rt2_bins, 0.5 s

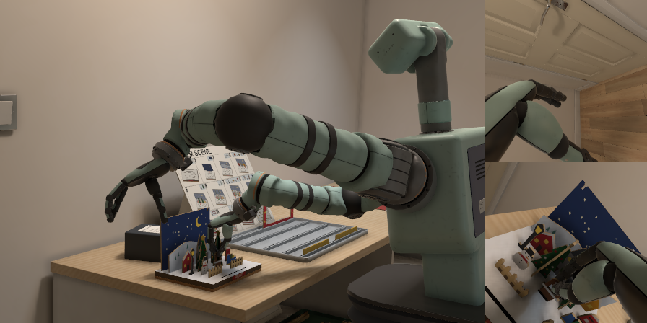R 571 15 64, 8 2 -100, 99 15 8, 0, tips 14 34 104, 18 45 105, 3 44 105. L 478 432 232, -23 29 -93, -73 -68 -3, 81, tips 13 10 103, 18 -89 104, 3 -90 105. Base. Camera -348 1404 508, 52 -84 -13, -85 -53 4

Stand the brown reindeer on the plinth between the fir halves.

0 128 128 123 128 128 128 255 128 128 128 128 128 128 128 128 128 128 128 128 128 128 128 0 128 128 128 128 128 128 128 128 128 128 128 128
